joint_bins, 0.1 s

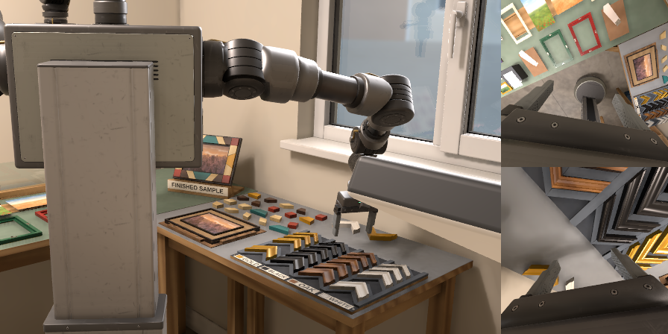R joints 56 73 -90 78 -43 -1 83, 440 -611 45, 22 4 -98, -18 98 0, 95. L joints 134 15 -133 76 -74 48 142, 587 235 498, 0 0 -100, 0 -100 0, 110. Torso joints 855. Base. Camera -1146 -184 619, 97 -8 -23, -8 -100 2

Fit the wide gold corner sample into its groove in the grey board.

126 122 134 114 128 122 152 220 128 128 128 128 128 128 128 255 128 128 128 128
